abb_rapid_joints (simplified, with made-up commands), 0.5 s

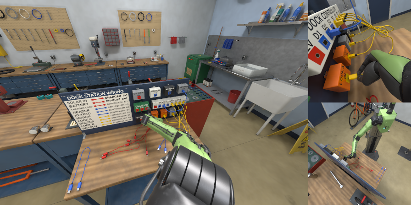R joints 6 46 74 -84 167, 402 -649 94, 50 -54 -67, -85 -45 -27, 0, tips 9 42 122, 16 55 126, 7 45 65, -10 42 58. Torso joints 859. Base. Head -60 36. Camera 89 -72 751, 41 -71 -58, -86 -50 0
MoveAbsJ [5.6,45.7,74.2,-84.4,166.8], v10, fine, tool0;
g_MoveTo 0.0;
Set_thumb [9.0,41.7,122.2];
Set_index [16.1,55.2,125.6];
Set_middle [6.5,44.8,65.3];
Set_ring [-10.0,41.9,57.9];
Set_torso [858.5];
Set_base [0.0,0.0,0.0];
Set_head [-59.8,35.5];

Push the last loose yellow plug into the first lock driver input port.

MoveAbsJ [11.4,44.2,69.5,-87.8,169.2], v50, fine, tool0;
g_MoveTo 0.4;
Set_thumb [19.6,76.3,103.1];
Set_index [25.1,15.4,100.6];
Set_middle [6.5,44.8,63.7];
Set_ring [-10.0,42.9,56.9];
Set_base [-0.1,0.0,0.0];
